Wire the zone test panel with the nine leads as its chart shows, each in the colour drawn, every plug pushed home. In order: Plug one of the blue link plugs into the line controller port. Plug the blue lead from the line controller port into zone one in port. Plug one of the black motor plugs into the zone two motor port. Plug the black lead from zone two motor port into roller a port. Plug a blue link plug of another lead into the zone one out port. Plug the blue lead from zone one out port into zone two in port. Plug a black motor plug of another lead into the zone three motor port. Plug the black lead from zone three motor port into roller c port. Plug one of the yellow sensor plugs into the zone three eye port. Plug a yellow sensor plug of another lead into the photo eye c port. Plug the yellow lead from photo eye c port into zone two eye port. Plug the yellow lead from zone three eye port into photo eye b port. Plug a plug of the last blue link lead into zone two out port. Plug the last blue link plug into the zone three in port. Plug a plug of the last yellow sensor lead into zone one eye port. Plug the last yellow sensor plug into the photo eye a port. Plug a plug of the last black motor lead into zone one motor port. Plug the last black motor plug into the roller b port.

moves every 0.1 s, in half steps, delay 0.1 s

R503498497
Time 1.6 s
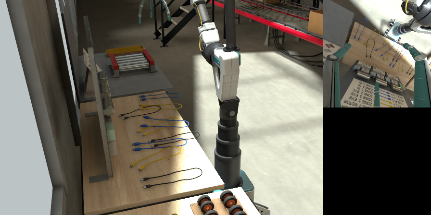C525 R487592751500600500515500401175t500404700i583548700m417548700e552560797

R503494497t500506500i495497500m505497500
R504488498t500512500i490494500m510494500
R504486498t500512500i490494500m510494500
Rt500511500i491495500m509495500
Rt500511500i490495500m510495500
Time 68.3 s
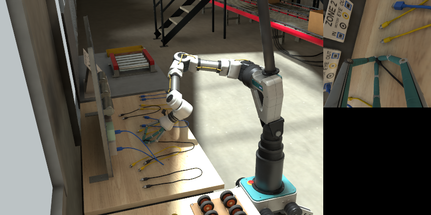C525 R467739665426567512566574490009t500489699i511503698m489504699e524655738

hold
R501486502
R496468506500500500500
R473452520499492503500
R449446534500482504500t500506498i486494494m515493494
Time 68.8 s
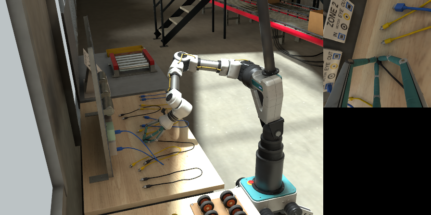C525 R466736666426567511566574490007t500493698i511504699m489505699e525653740

R427446549500472506500
R415450556500468506500e523486603
R408448561500466506500t500505498i486495495e527488603
R408450561500466506500
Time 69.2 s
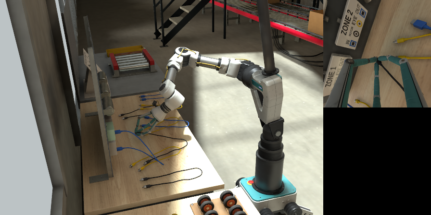C525 R452728674424564499564576501007t500493698i510504698m489505699e528650756

R408450559499466507500
R410454554499468507500i485496495m516494494
R419462540498476505500
R435474520500486504500
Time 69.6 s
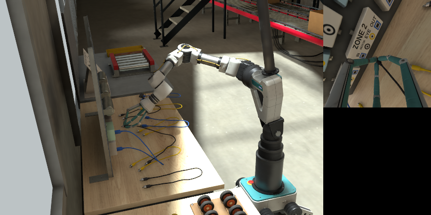C525 R437720682423562484561578512007t500493698i510504699m489505699e532650769

R459486506
Rt500505499
R497496497
Ri485496494m517495493
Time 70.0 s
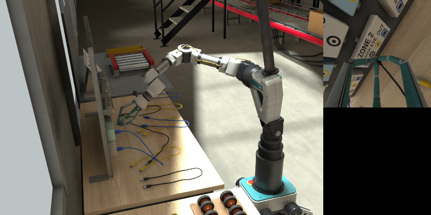C525 R431719683423561482560579513007t500493698i510504699m489505699e532651769

hold
Ri484497494
Rm516495494
Rt500504498
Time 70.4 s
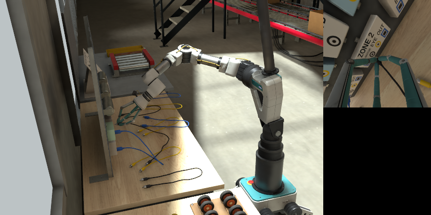C525 R431719683423561482560579513007t500493698i510505699m489505699e532651769

Rt500504499
hold
hold
hold
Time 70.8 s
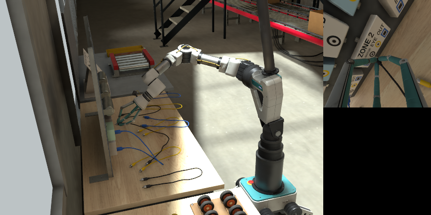C525 R431719683423561483560579513007t500493698i510505699m489505699e532651769

R493498499501496497500
R484498498501494497500t500503499e499502498
R481498497501492497500m517496494
R483496496
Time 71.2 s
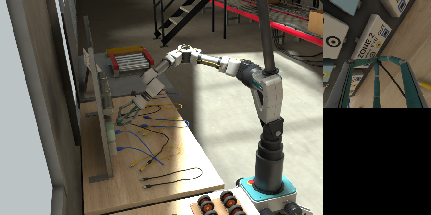C525 R429719682424562481560578515007t500493698i510505699m489505699e532651769

R488496496i484497494
R490496497
R492498497
R492496497
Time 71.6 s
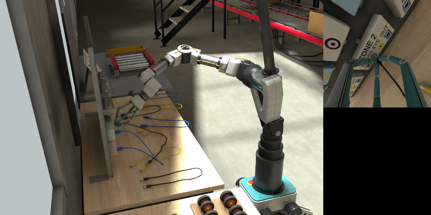C525 R427719682425562480560578516008t500493698i510505699m489506699e532652768

hold
Rt500502499
R499498498i484497494
Rm517494493
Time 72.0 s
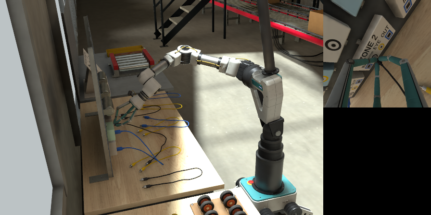C525 R426719682425562480560578516008t500494698i510506699m489506699e531652767

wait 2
R499498498t500507498i476493490m525490489
Rt500508497i475492489m527489488
R497498497i474492489
R492498497m526490488
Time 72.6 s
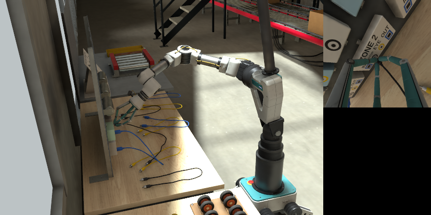C525 R426719682425562480560578516006t500495697i510506698m489506699e531652767

R492498497t500506498m526491489
R490498497i475493490
Rt500505499i476493490
hold
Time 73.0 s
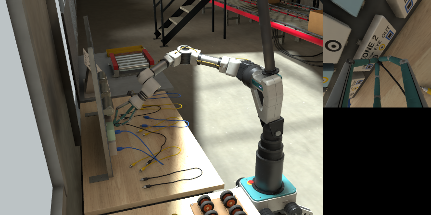C525 R425719682425563480560578516006t500496697i509507698m489507699e531652767

hold
hold
Rt500504499
Ri475492490
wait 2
R499498498t500502499i487496495m514495495
R502498499t500500499i500500501m500500501
R506498500t500499500i501500500m499500500
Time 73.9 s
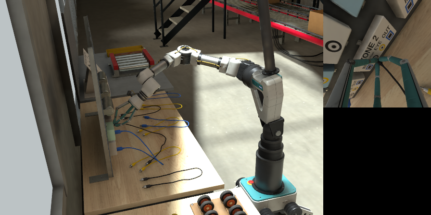C525 R425719682425563480560578516007t500496697i510507698m489508699e531652767

R508498499
Rt500498500i500500499m500500499
Rt500498500i501501499m500501499
Rt500496501i503503500m498502500
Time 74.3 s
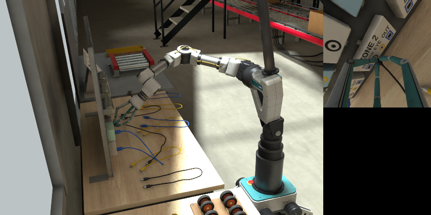C525 R426719682424562480560578516011t500494697i512508698m487508699e531652767

Rt500497500i502502500
Rt500496500
R504498500499500503500t500494501i500499501m500499500
R512502502497502510500t500494502
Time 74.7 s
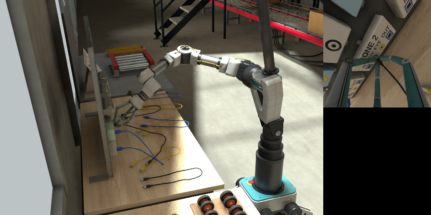C525 R426719682424562480560578516017t500489697i514510698m485510699e531652767

R520510502496502521500i500499501
R531518502493504531500t500498501m500500501
R536520505491504541500
R536518503491504541500t500499500e502548527
